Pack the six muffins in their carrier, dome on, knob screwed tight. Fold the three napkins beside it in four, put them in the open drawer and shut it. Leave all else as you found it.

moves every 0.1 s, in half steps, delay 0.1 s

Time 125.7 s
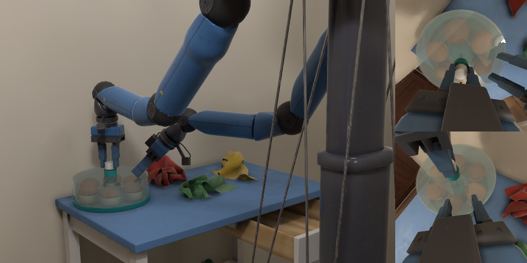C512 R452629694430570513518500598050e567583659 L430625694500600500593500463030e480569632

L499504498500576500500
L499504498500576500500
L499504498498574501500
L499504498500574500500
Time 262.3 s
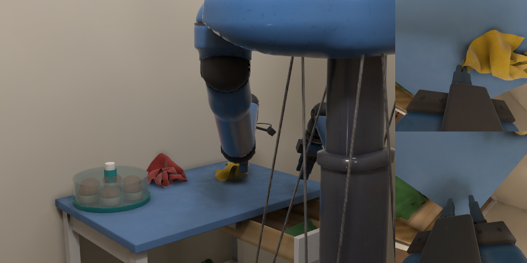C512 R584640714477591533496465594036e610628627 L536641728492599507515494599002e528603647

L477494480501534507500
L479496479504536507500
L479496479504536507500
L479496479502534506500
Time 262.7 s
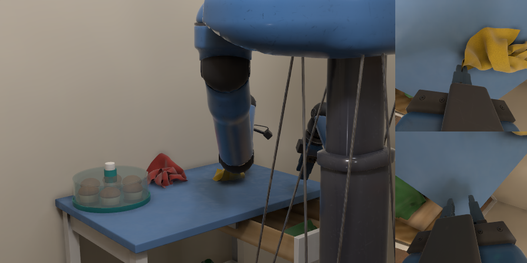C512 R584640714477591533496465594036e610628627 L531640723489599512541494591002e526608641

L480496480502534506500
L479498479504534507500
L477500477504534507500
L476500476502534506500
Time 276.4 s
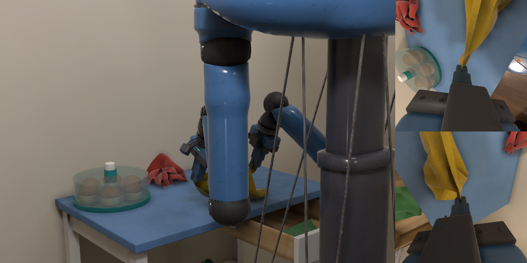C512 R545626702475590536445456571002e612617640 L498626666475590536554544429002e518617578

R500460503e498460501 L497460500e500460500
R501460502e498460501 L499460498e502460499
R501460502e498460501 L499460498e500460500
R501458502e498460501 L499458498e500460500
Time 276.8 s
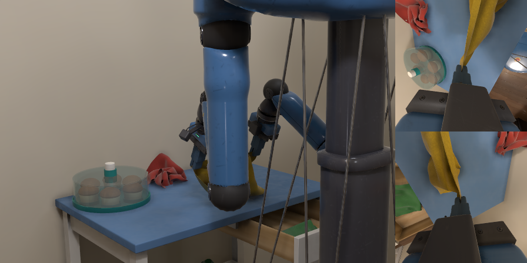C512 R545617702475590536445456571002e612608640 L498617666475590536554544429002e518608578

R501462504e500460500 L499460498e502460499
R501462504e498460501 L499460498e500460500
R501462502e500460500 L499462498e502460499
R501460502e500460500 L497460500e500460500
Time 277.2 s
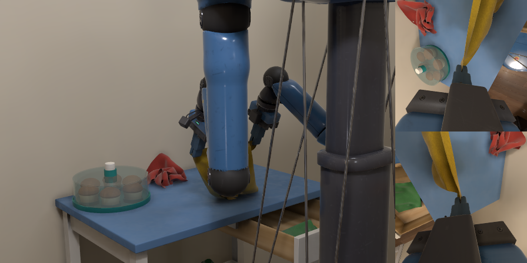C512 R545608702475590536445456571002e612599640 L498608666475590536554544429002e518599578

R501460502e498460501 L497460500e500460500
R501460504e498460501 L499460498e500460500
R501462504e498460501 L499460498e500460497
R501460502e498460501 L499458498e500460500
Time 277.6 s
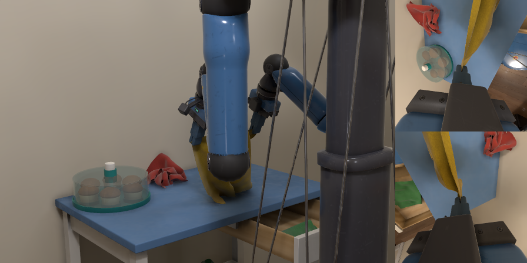C512 R545599702475590536445456571002e612590640 L498599666475590536554544429002e518590578

R501460502e498460501 L499460498e500460500
R501462504e500460500 L500462500e502460499
R501460504e498460501 L499460498e500460500
R501462502e500460500 L497460500e500460500
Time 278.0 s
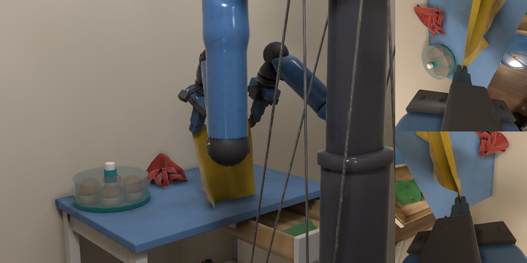C512 R545590702475590536445456571002e612581640 L498590666475590536554544429002e518581578

R501468502e503460497 L497466500e500460494
R501478502e506464495 L499476498e501464492
R500488503e503478497 L499486498e500478494
Re500494500 L499496498e500494497
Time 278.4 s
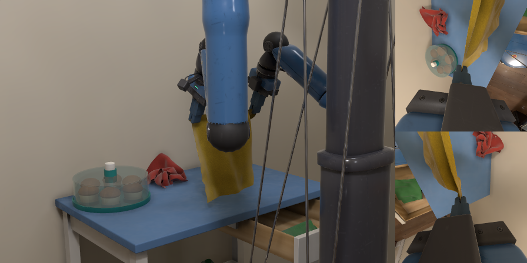C512 R545584702475590536445456571002e613573640 L498584666475590536554544429002e518573577

R503500503 Le500502500
hold
hold
hold
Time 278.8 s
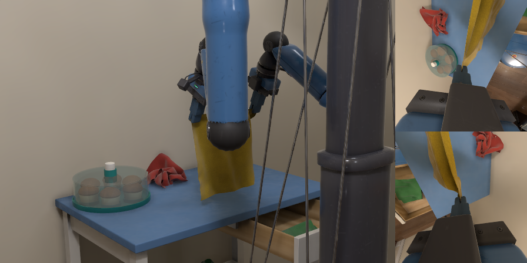C512 R545584702475590536445456571002e613573640 L498584666475590536554544429002e519573577

hold
hold
hold
hold
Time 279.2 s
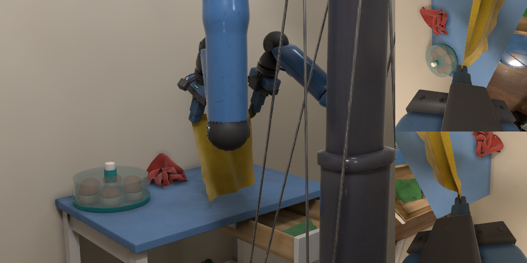C512 R545584702475590536445456571002e613573640 L498584666475590536554544429002e518573577

hold
hold
hold
hold
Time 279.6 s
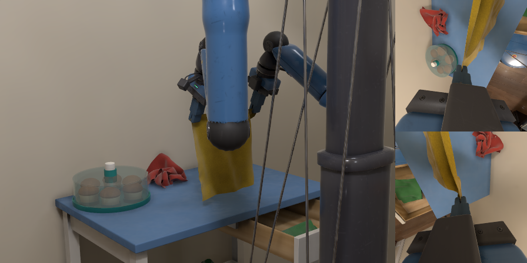C512 R545584702475590536445456571002e613573640 L498584666475590536554544429002e519573577

hold
hold
hold
hold
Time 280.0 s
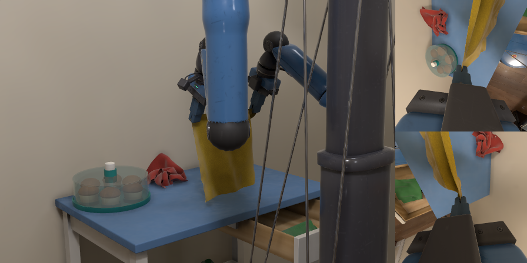C512 R545584702475590536445456571002e613573640 L498584666475590536554544429002e518573577

hold
hold
hold
hold
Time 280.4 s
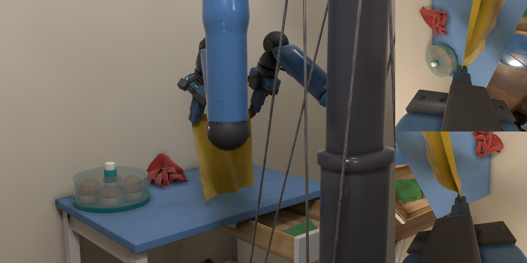C512 R545584702475590536445456571002e613573640 L498584666475590536554544429002e518573577

hold
hold
hold
hold
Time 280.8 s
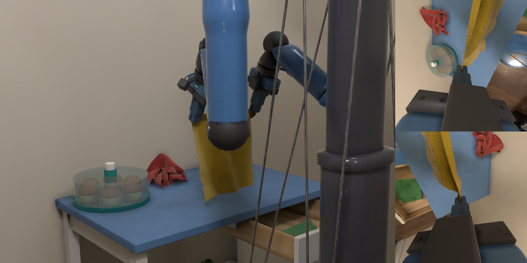C512 R545584702475590536445456571002e613573640 L498584666475590536554544429002e518573577

hold
hold
hold
hold
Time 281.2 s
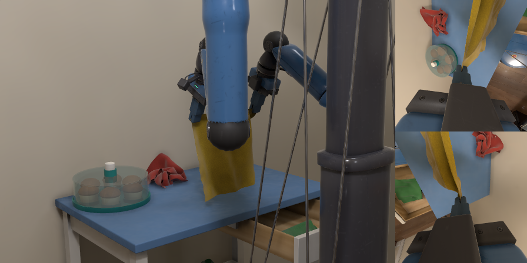C512 R545584702475590536445456571002e613573640 L498584666475590536554544429002e518573577

R498500501506500489500
R496500498514500480500
R495500497517500477500
R495500497516500476500
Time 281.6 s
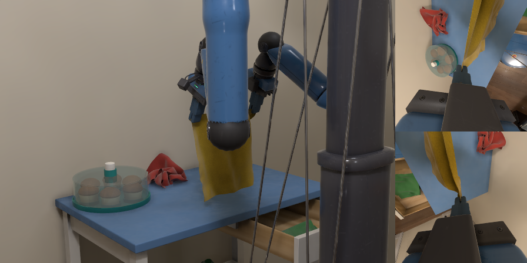C512 R544584702485589543440457567002e611574642 L498584666475590536555544429002e519573577

R496500498513502478500
R496500498511500485500
R497498500505500493500
R500500500500500497500
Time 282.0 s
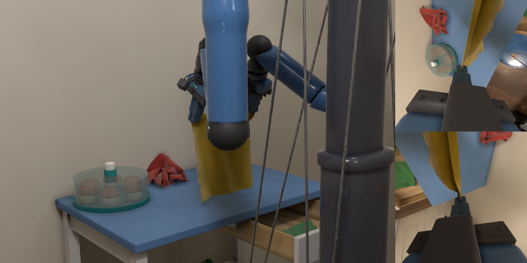C512 R543584701495586550435459564002e609574644 L498584666475590536555544429002e518573577

hold
hold
hold
hold
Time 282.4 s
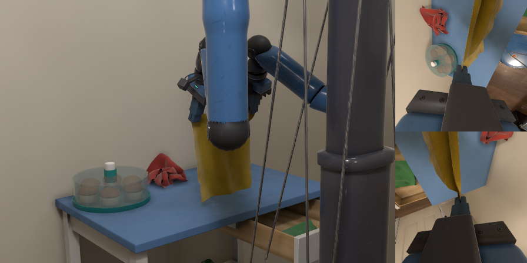C512 R543584701496587550435460564002e608574644 L498584666475590536555544429002e519573577

R500498500
hold
hold
hold
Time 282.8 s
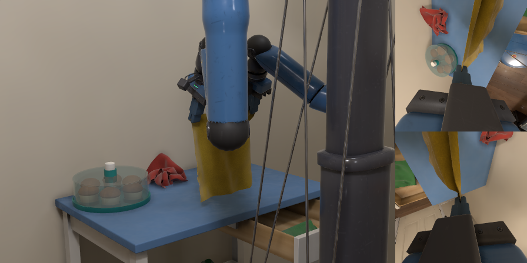C512 R543584701496587550435460564002e608574644 L498584666475590536555544429002e519573577

hold
hold
hold
hold
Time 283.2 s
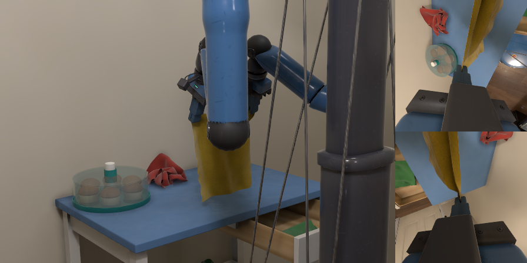C512 R543584701496587550435460564002e608574644 L498584666475590536555544429002e519573577

hold
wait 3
R510504499500500503500 L511504501
R521508500 L521508500
R531512502497500503500 L530512501
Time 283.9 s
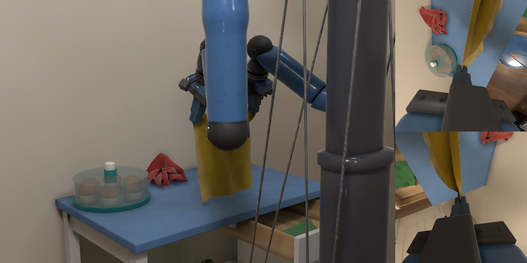C512 R545585701495587550435459564002e611574642 L500585666475590536555544429002e518573577

R536514505497500505500 L537516503
R539514506497500505500 L540516503
R540514503497500505500 L538516501
R538516504497500505500 L534520500
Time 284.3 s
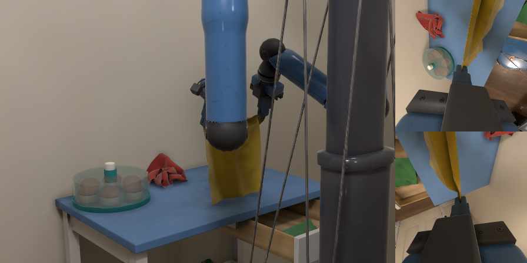C512 R554588702491588547437458565002e619573637 L508589667475590536555544429002e517573575

R532518504497500505500 L526524499
R514524501494502505500 L504526499499500498500
R494530500491502505500 L480528496497500497500
R479530500493500504500 L468528496497500497500
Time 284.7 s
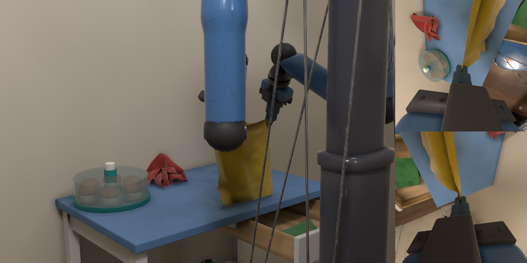C512 R557594702487589543439459568002e622572632 L510594666476590535555543428002e517573573

R469528501494500502500 L462526496497500497500
R467526505494502502500 L460524500496500498500
R468526509494502502500 L464524505496500498500
R471526512493500504500 L465522509496500498500
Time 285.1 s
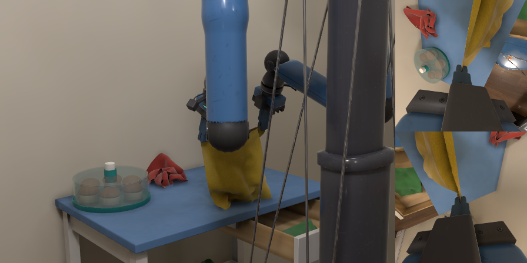C512 R550600703485591538441461570002e619572635 L503600667478592533556540427002e518573572

R472524516493500504500 L466522513496500498500
R472524519491502502500 L468524515496500498500
R470524521491502502500 L468524515496500498500
R475524520494500502500 L468520515496498498500
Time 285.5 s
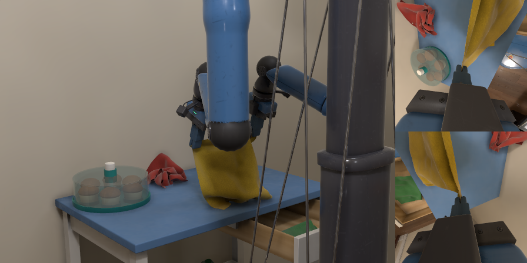C512 R544605706482593533442463573002e614573638 L497605670480593531556537426002e519573575

R479520518496500501500 L474518512
R483514514496500501500 L478514508497500500500
R489510509497500500500 L483510504
hold
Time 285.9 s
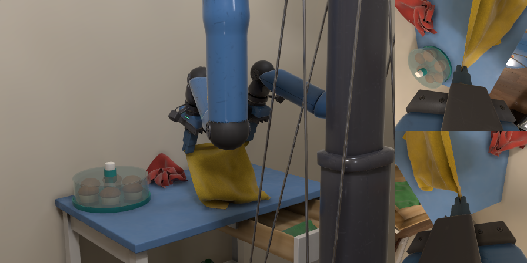C512 R539609709481594528442466574002e609574643 L492609673481594529557534425002e519574580

R500500503
R501500502
hold
hold
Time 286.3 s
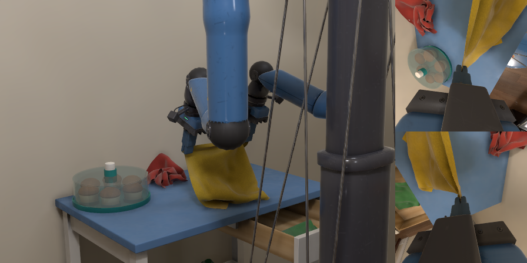C512 R539609709481594528442466574002e609574643 L492609673481594529557535426002e519574580

hold
hold
hold
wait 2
R496510511499502498500 L489508509497500500500
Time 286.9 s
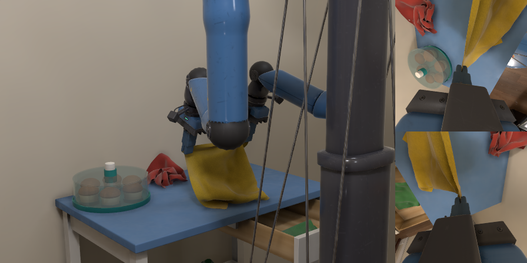C512 R539609709481594528442466574002e609574643 L492609673481594529557535426002e519574580

R488520523497502497500 L483518520496500498500
R482528534496500495500 L475528529495500497500
R476534539496500495500 L472534535495500497500
R476536542496500495500 L472536538495500497500
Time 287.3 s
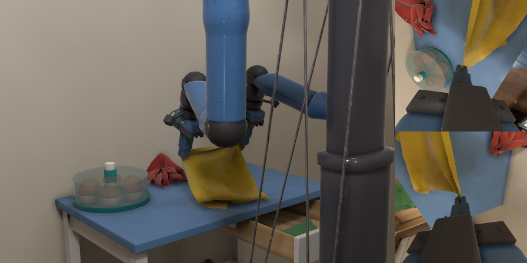C512 R535615716482595525442469575002e603574648 L488615679483595526558531424002e517574588

R477534541496500495500 L470536539495498497500
R476534539496500495500 L471534536495498497500
R476534539496502495500 L472534535495500497500
R477534541495502494500 L471534536495500497500
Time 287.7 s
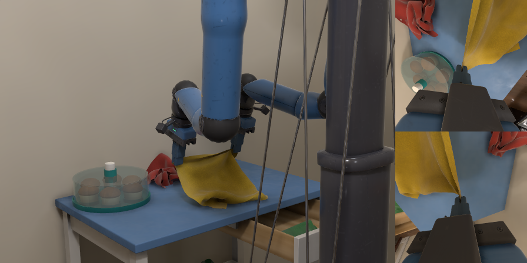C512 R529623724485596521441474576002e595572656 L482623688486597521559526423002e513572599

R476534542495500494500 L470534539496500498500
R476536542496500495500 L470534539496500498500
R476536539496500495500 L471534536495500497500
R476534539496500495500 L471534536495500497500
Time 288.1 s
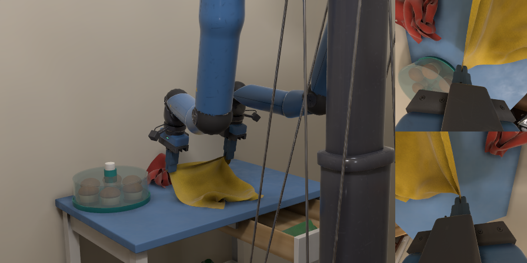C512 R524632733488598517440479578002e586569666 L477631696488598518559521422002e509569610

R476532539496500495500 L471534536495500497500
R479530537496500495500 L474532534495500497500
R481528533 L475528529496500498500
R484520527497500497500 L478520524497500500500
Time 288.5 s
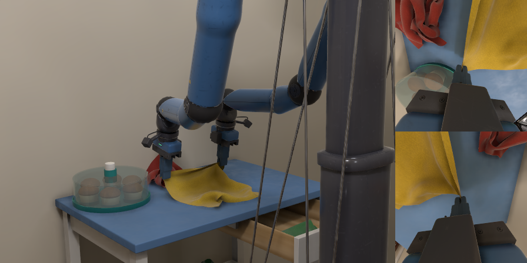C512 R519639741490599514440483578002e577563676 L472639704491599514560517421002e504564622

R490514519 L485514516499500498500
R495506510 L490506506
hold
hold
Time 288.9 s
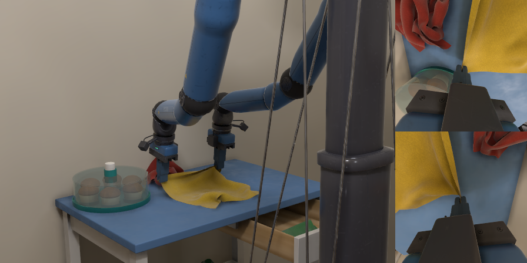C512 R517641743491599513440484578002e574560680 L470641706492599513560516421002e502561626

hold
R503510503499500496500 L496512498497498500500
R503524503496500495500 L496526498495500497500
R503530503495500494500 L494530500493500495500
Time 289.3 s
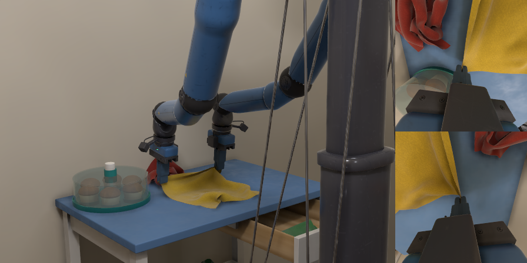C512 R517643743492599512440486579002e574559680 L470643706492599512560515421002e502561627

R503530503495500494500 L494528500495500497500
R503524503496500495500 L496524498495500497500
R504516502497500497500 L496518495496500498500
L496506495497500500500
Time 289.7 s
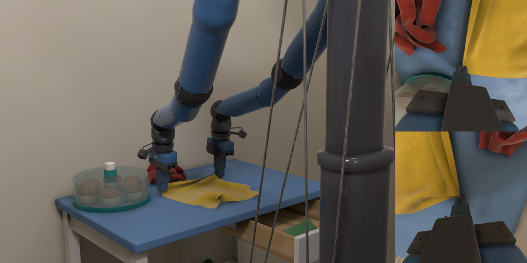C512 R517650743495600507440491579002e568553687 L470649707495600508560509421002e498555635

R501500502 L496500495
L496498498
hold
R504500502500500497534 L494498500500500500534
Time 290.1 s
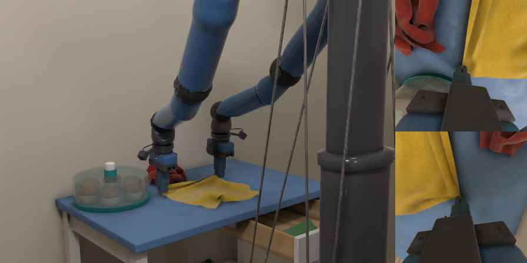C512 R517650743495600507440491579002e567552688 L470650706495600508560509421002e498555635

hold
R501498502
hold
hold
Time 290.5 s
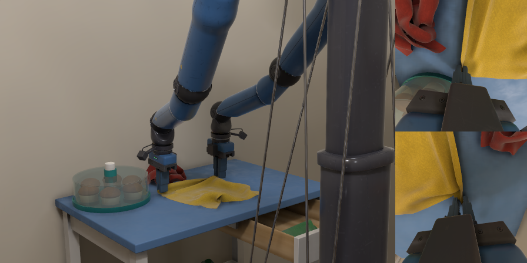C512 R518650744495600507440492579026e567552688 L470650706496600508560509421017e498555635

hold
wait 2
L500500500
hold
hold
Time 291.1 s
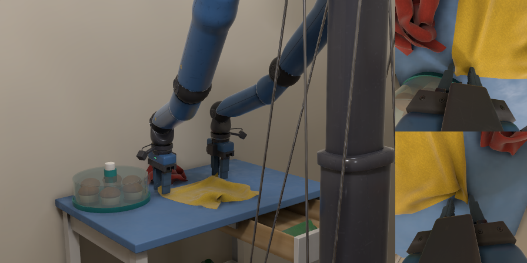C512 R518650744496600507439492579036e567552688 L470650706495600508560509421036e498555635

hold
R502480499 L502478496
R505460496499498498500 L505456490497498500500
R514452483497496497500 L520448477496496498500
R525450468496492498500 L538450464496492495500
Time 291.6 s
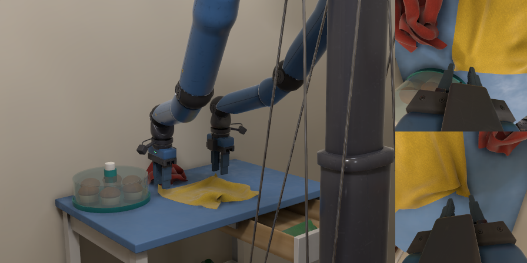C512 R519643742497600506438493578036e572557683 L471642704496600506561507421036e501560629

R536460453495488497500 L551462453496490495500
R542474445496484495500 L559474446495488497500
R542482439496482495500 L565482444493486495500
R544486438493480495500 L565486444493484495500
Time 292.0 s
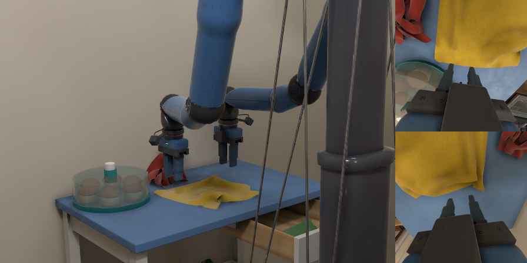C512 R527635731498600503430497571036e582566671 L484635693499600502569503427036e508567616

R542494439495480497500 L563496445495484497500
R542502439497478497500 L562504446499484498500
R544510441499476498500 L563512448499484498500
R542516442499476498500 L562516449499484498500
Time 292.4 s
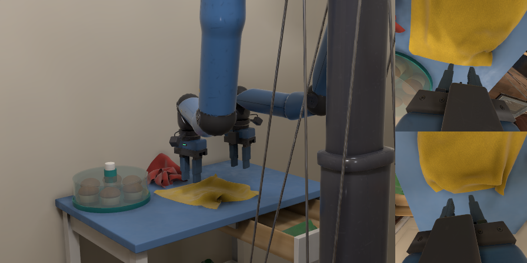C512 R537635718500600501418499558036e592571660 L498636681500600500577500436036e514571603

R539520445499478498500 L556518451500486500500
R534518454500480500500 L550516457500486500500
R525512465500484500500 L538512467499488498500
R517508474498490501500 L527508479500494497500
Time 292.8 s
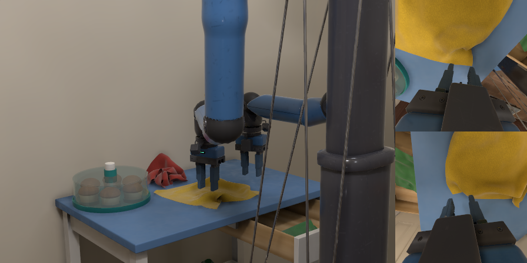C512 R544639707500600501411500545036e600573651 L509639672499600500584500445036e517573593

R509506486 L515506490502498499500
L503502497500498500500
hold
hold
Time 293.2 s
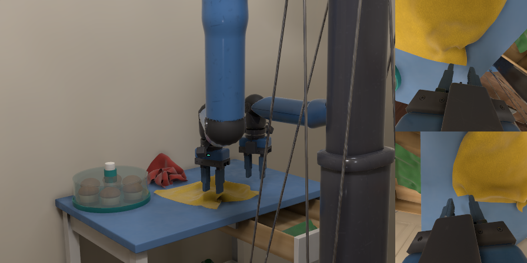C512 R546640705500600500410500543036e602573649 L511640670500600500584500446036e517573591

R492496509500508500524 L500498500500500500497
R483492517502518499500 L502498499500500500497
R476488524502526499500 L502498499
R471488528500532500500 L500498500
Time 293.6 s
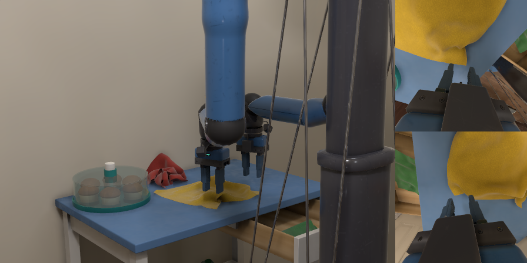C512 R542638709500600501416500554046e599573652 L511639670500600500584500446032e517573591

R467488532500534500500 L500496500
R468488530500534500500
R470486529500534500500 L503498500
R470488529500534500500 L503496500
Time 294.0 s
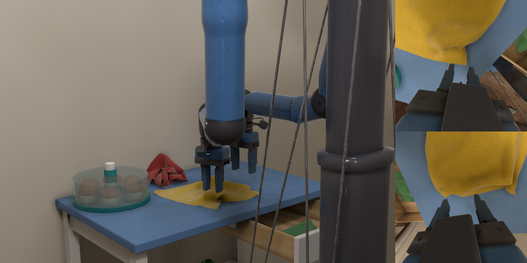C512 R535636715500600500433500574060e592571659 L511639670500600500584500446033e517573591

R468490530500534500500 L502496499
R468492530500534500500 L502498499
R470494529500534500500 L502498499500498500500
R471494528500534500500 L500496500
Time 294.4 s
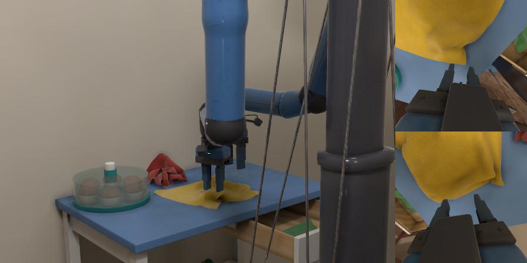C512 R528634722501600500455501589060e584568667 L511638670500600500585500447033e517573591

R471496528500534500500 L502496499
R470498526501534502500
R470498526503534500500 L502498499
R470500526502534499500 L502496499
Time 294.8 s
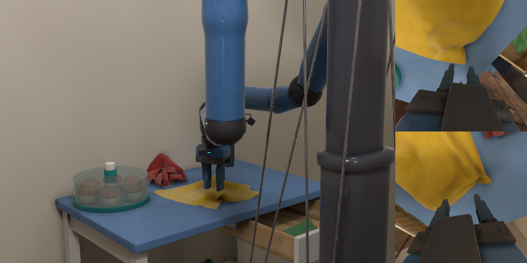C512 R522634728500600500480500598060e578564673 L511638670500600500585500447033e517573590

R470500526500534500500 L502496499
R471500528500534500500
R473500526500532500500 L500498500
R474500522501528502500 L500496500
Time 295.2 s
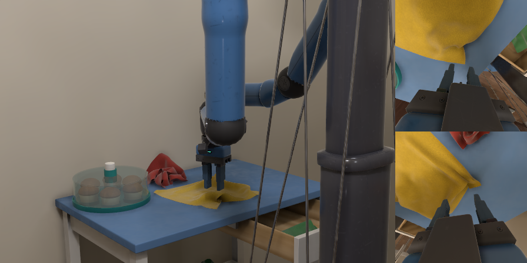C512 R515634734501600500506500600060e570558680 L511637670500600500585500447033e517573590

R482498516501520502500
R488498511500514500500 L502498499
R494500505500508500500
hold
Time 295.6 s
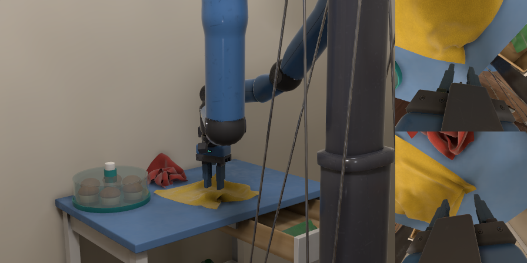C512 R512634737501600500518500598060e567554684 L512637670500600500585500447033e517573590

hold
hold
R500504500 L500504500
R500516500e500518500 L500518500e500518500
R500532500e502538499 L500534500e500536500
